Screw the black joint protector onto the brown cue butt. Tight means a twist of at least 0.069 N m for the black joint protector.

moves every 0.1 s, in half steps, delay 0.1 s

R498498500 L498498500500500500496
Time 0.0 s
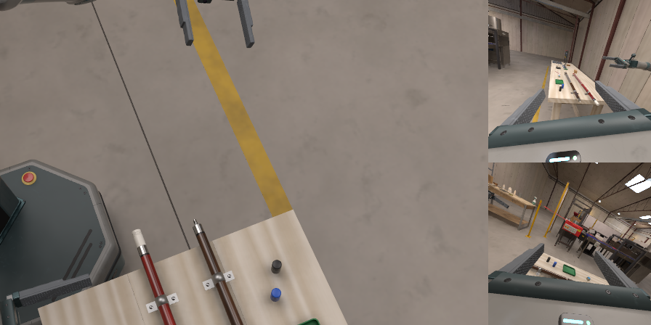C566 R451786308593507535535467413128e315776241 L497803455520507402408467479128e408836521

L503504485504498499500
L509516462508496500494
L519528429516494501500
L528542399523492502494
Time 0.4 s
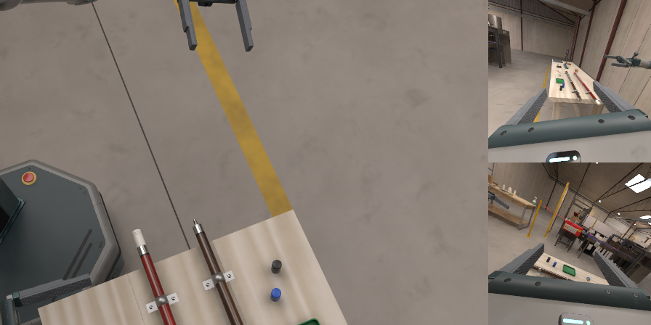C566 R451785308593507535535467413128e315776241 L499805452521510403408467477118e408836521

L535548382527492501500
L537554373529490501493e552498472
L537554371531490500500e560498464
R496498501 L537554371531488502494e567500457
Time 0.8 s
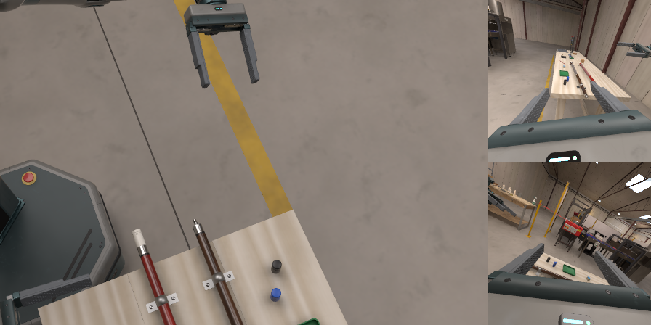C566 R451786308593507535535467413128e315776241 L504813433525524406410470469105e414836518

L537552371531488502500e573500445
L539552371531488502494
L539552371531490500500
L539554371531490500493
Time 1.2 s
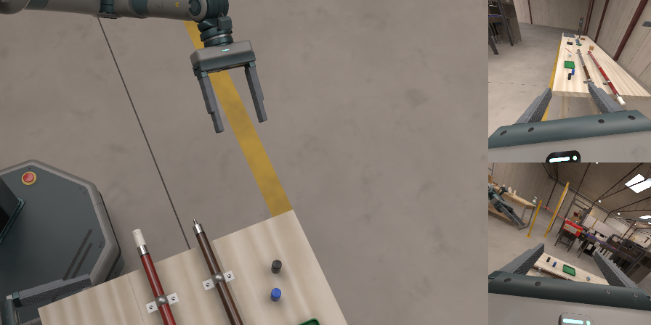C566 R451785308593507535535467413128e315776241 L511822412530540413412475459093e425836510

L537554373531490500500
L537554373531488502494e575506380
L537552373531488502500e571504369
L537552373531488502494
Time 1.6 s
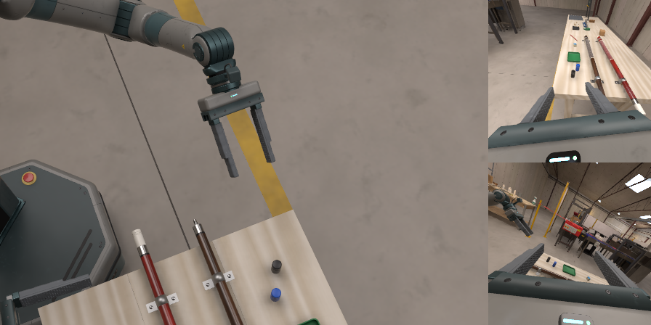C566 R451786308593507535535467413128e314776241 L517831392534554423415482451080e438837495

L537552373531488500500
L537552373531488500493
L537550373531490500500
L537550373531490502497
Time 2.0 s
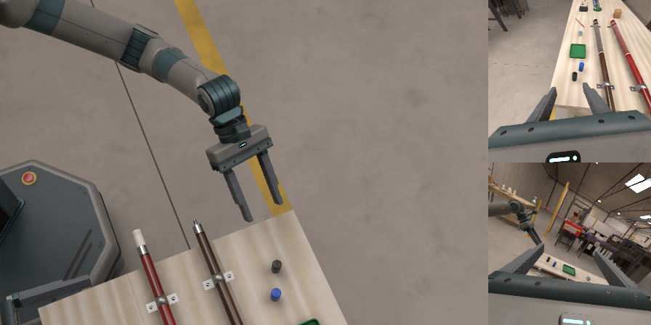C566 R451786308593507535535467413128e314776241 L523840371537566435418490443067e448836474

L532546388529490503500
L525538408525492501500
L517524438516494501500
L508512468510496498500
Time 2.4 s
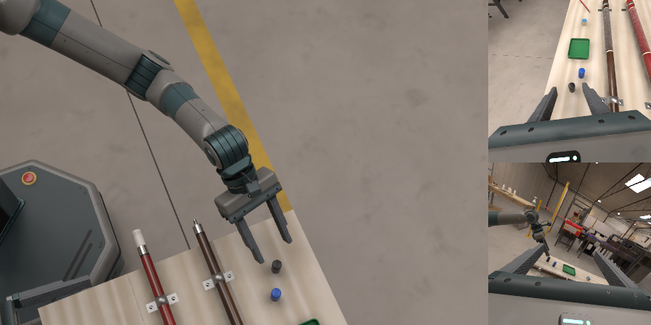C566 R451786307593507535535467412128e314776241 L529847353539575447421498439064e455832452

hold
L500500500
hold
hold
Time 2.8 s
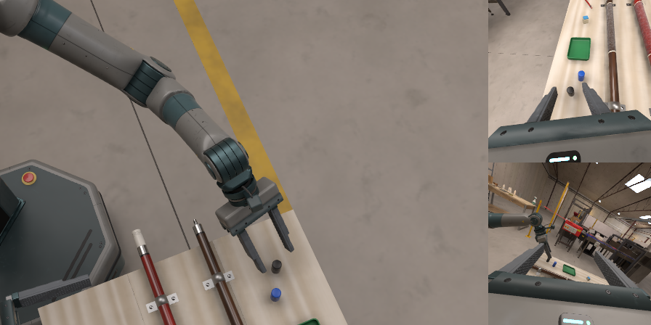C566 R450785308593507535535467413128e314776241 L529848350540577450422501437064e456830447

hold
hold
hold
L499496504
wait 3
L502510500498500500488
L503524495
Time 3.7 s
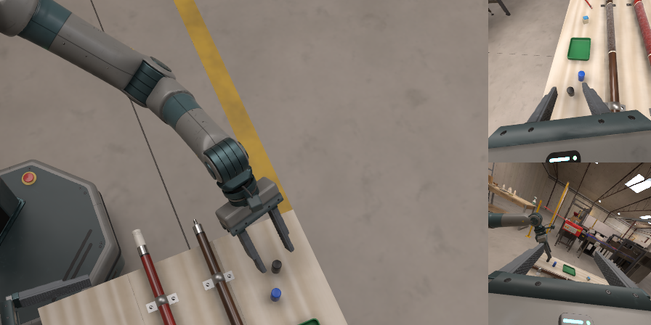C566 R451786308593507535535467413128e314776241 L529848350540577450422501437064e456830447

L507544493e489512486
L510554488e486512482
L510552488500500500500e488510482
L508540490e493506485
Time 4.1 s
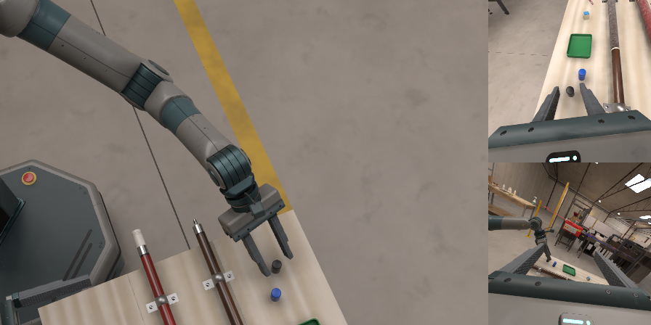C566 R451786308593507535535467413128e314776241 L531855348540577450422500437052e455831446

L506524497
L502512500
hold
hold
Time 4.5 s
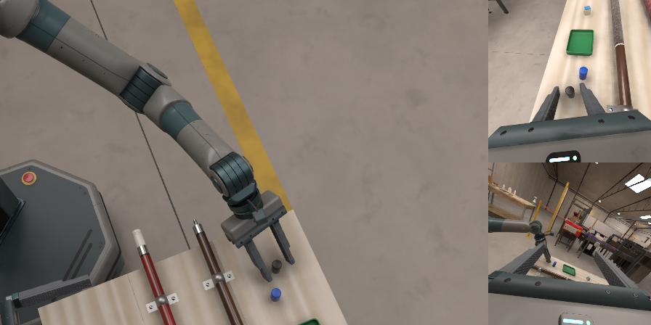C566 R451786308593507535535467413128e314776241 L532860347540577450422500437052e454832445

hold
L498498502500500500460
L498498502500500500460
L498498502500500500460
hold
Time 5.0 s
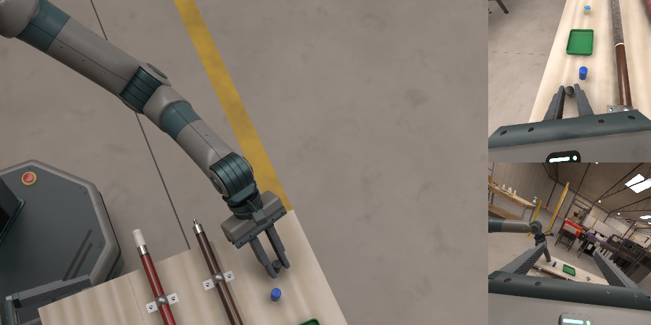C566 R450786308593507535535467413128e314776241 L532860347540577450422500437020e453832445

L498494502
L498478502
L496454503
L489424508
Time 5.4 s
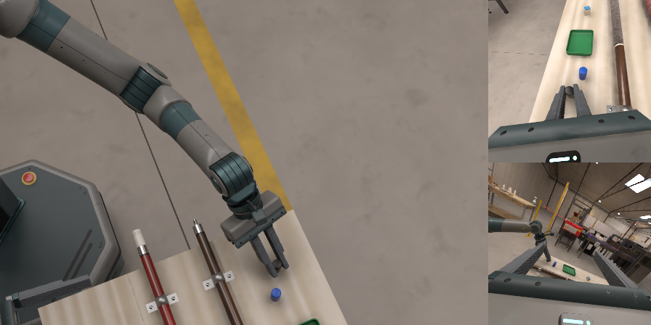C566 R451786308593507535535467413128e314776241 L532858347540577450422500437020e454832445

L482404514
L482420514
hold
hold
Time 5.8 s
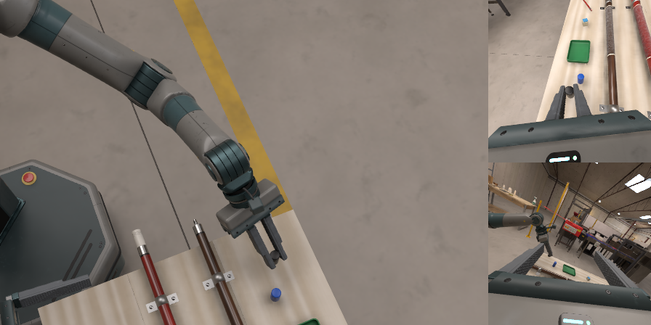C566 R450785308593507535535467413128e314776241 L530846349540577450422500437020e457829445

hold
hold
hold
L489498508490496500500
L480500514482492499500
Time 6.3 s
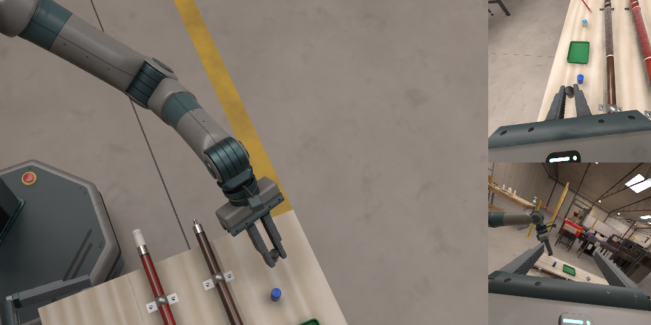C566 R451786308593507535535467413128e314776241 L529845349540577450422500437020e457828446

L468502524469488500500e442560539
L461504530461486499500
L457504533455484498500
L456504535453482499500
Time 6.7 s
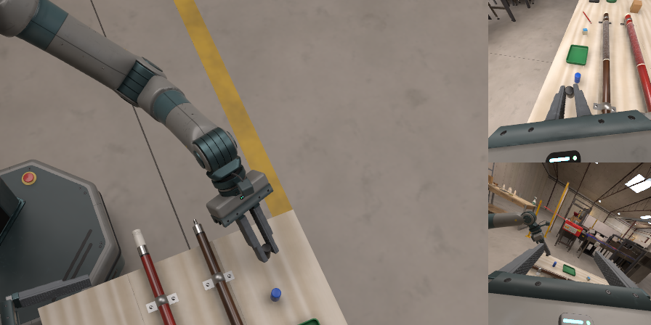C566 R450786308593507535535467413128e314776241 L525845352544568441426489433020e450836451

L456504535451482499500
L456504535451482499500
L456502535451482497500
L456502537451482497500
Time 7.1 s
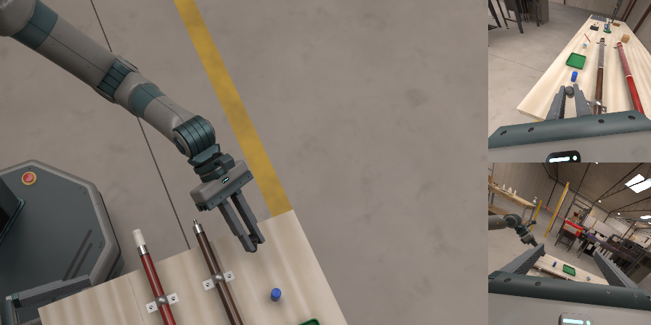C566 R450786308593507535535467413128e314776241 L518846357550550430433472432020e434848459

L454502539453480497500
L454502539453480499500
L454504539453480499500
L456504539451482499500
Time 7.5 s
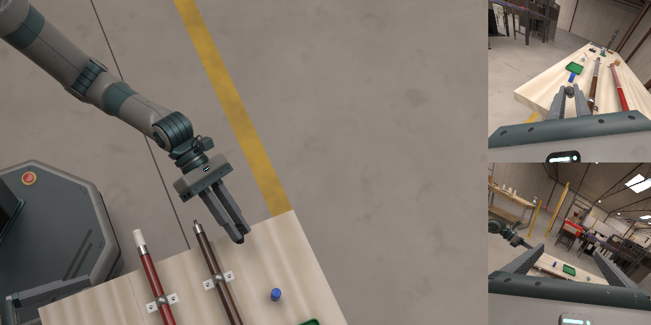C566 R450786308593507535535467413128e314776241 L510847363558531425439454435020e414857465

L457508541451482497500
L457508543451482497500
L455510543451482499500
L456512545453482499500
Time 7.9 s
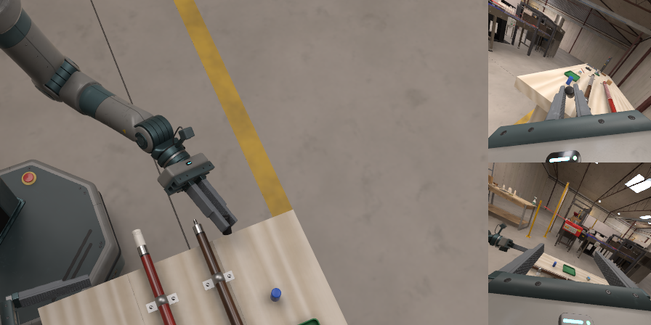C566 R450786308593507535535467413128e315776241 L504848369566510425445438444020e395862468

L456514545453482499500
L456514545453480499500
L456514547451480499500
L454514547451480499500
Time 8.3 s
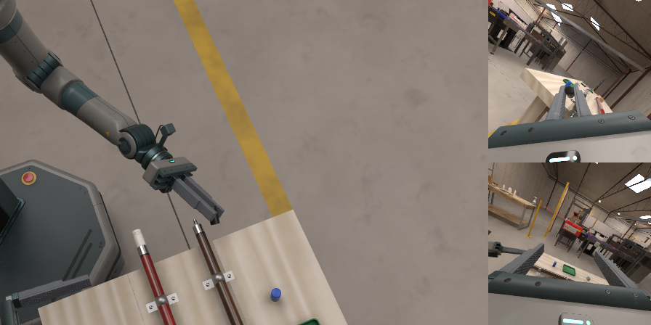C566 R450786308593507535535467413128e315776241 L496850375573491432450425456020e383862474

L454514549453482499500e477492539
L454514547453482499500
L461514542459486498500
L467510533467488498500
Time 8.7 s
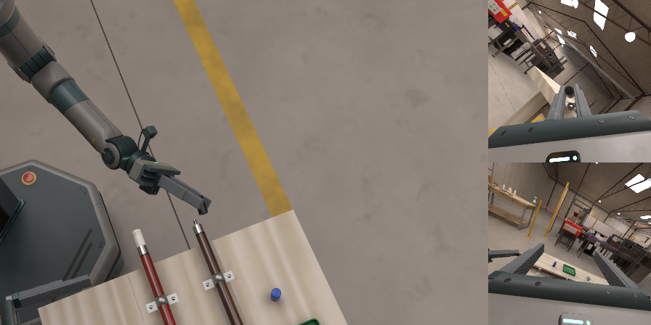C566 R450786308593507535535467413128e315776241 L489853383579475445454416472020e378861480

L480506522479492498500
hold
hold
hold
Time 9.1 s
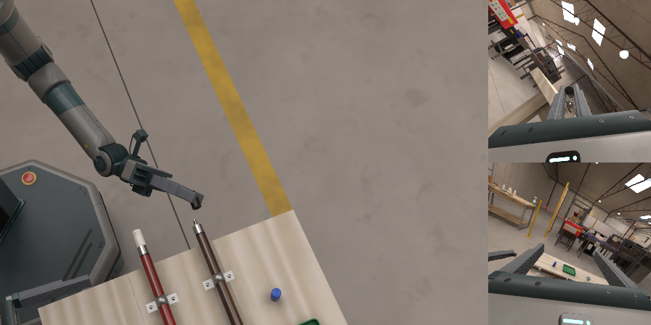C566 R450786308593507535535467413128e315776241 L486854386581468452454414480020e376861481

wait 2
L498502498
L495504497
L495508493
L495508493
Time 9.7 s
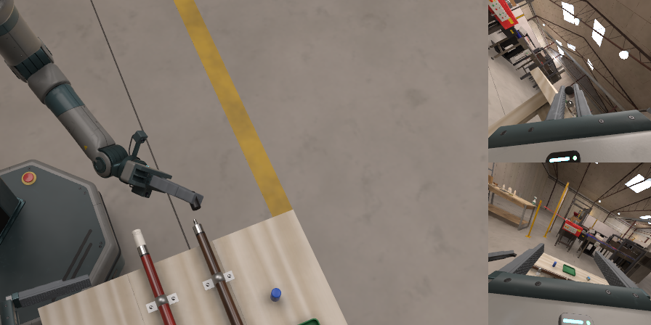C566 R450786308593507535535467413128e315776241 L486855385581467452454414480020e376861481

L493510493
L493508493
L493508493
L495508493
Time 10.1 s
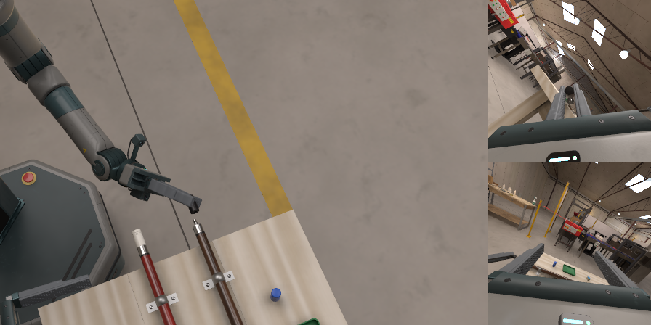C566 R450786308593507535535467413128e315776241 L485856384581468452454414480020e376861480

L494508491
L496508491
L498504488
L502502489
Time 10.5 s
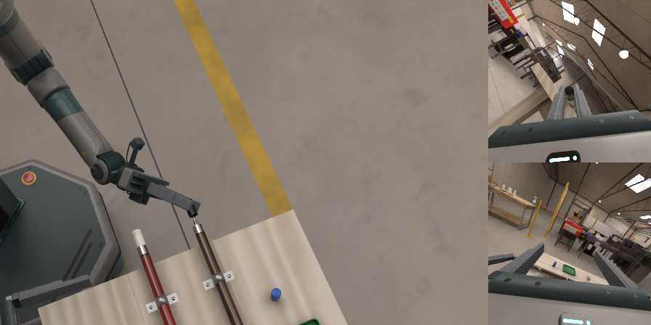C566 R450786308593507535535467413128e315776241 L484858382581468452454414480020e376861479

L504500487
L504500489
L504500487
L504500489
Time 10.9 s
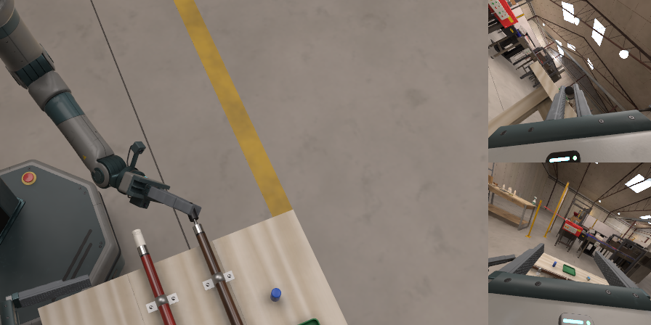C566 R450786308593507535535467413128e315776241 L485858380581468452454414480020e377862477

L504498491
L498498502
hold
hold
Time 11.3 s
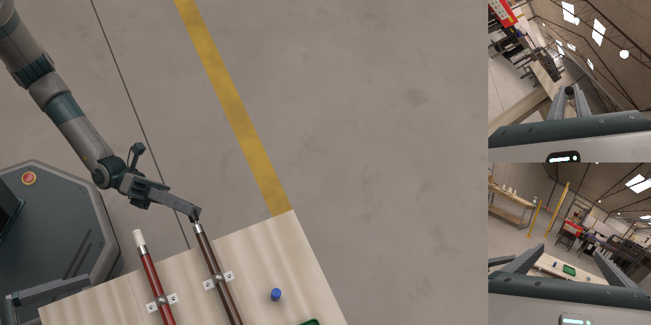C566 R450785308593507535535467413128e315776241 L485858380581468452454414480020e377862476

R498498502 L498498502
hold
hold
L498496500503500495500
L500496498509500482500
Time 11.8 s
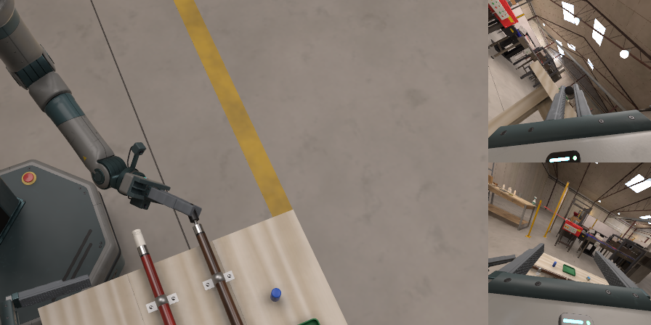C566 R450786308593507535535467413128e315776241 L485858380581468452454414480020e377862476

L499494496514500467500
L499494496518500458500
R498498502 L497494496520500455500
L497494496522500453500
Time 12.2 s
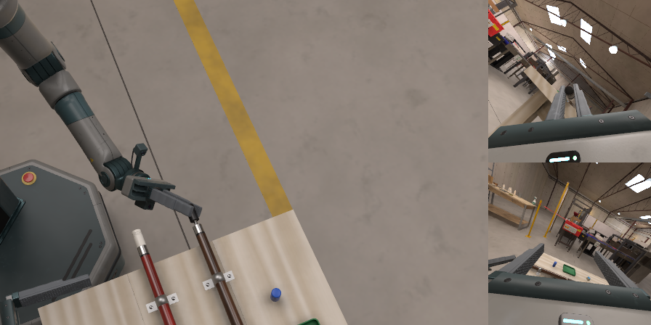C566 R451786308593507535535467413128e315776241 L485858379575458449440424474020e384861478

L497494494522500453500
L497494494522500453500
L497494494522500453500
L497494494522500453500
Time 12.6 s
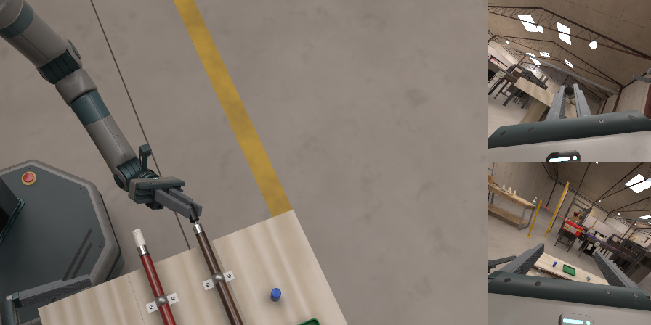C566 R451786308593507535535467413128e315776241 L484858379562446444423446467020e394860479

L497494494521500451500
L497496493521500451500
L497496493522500453500
L497496493522500453500
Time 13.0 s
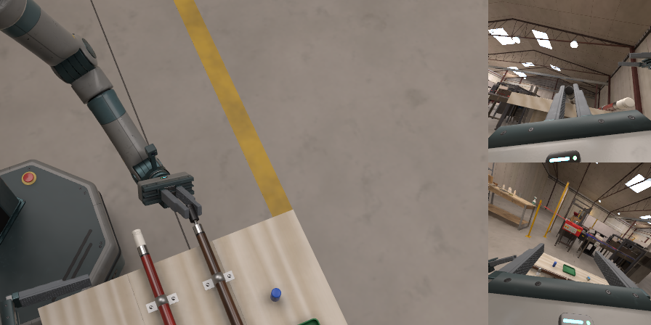C566 R451786308593507535535467413128e315776241 L484857379547438437412472462020e404858479

L497496493522500453500
L497496493522500453500
L497496494518500458500
L499498494513500471500
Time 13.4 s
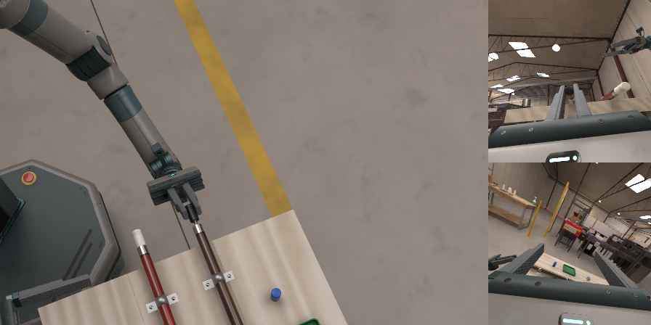C566 R451785308593507535535467413128e315776241 L483857379530436430408500460020e414855479

hold
hold
hold
hold
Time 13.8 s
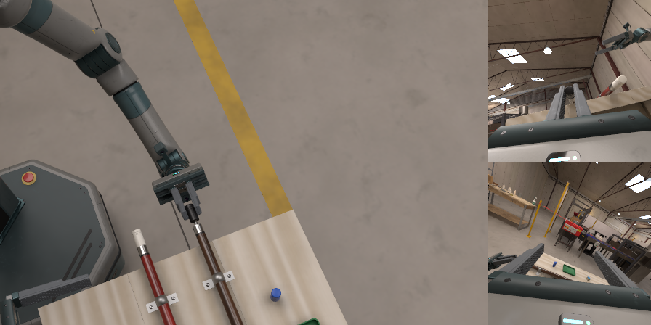C566 R450785308593507535535467413128e315776241 L483857379524436427409510461020e420852480

L498496500e511494506
L497496505e512492512
L495496507e510492512
hold
hold
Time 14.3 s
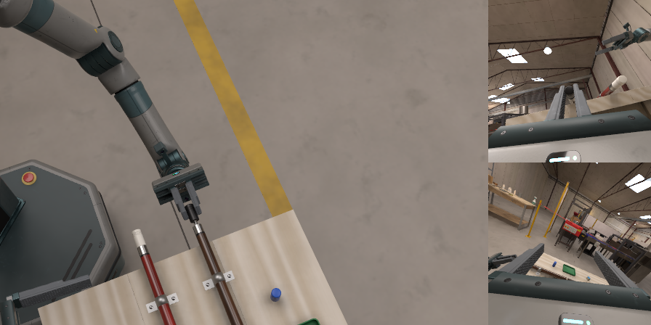C566 R451786307593507535535467413128e314776241 L483857379524436427409510461020e421852481

hold
L498498502
hold
hold
hold
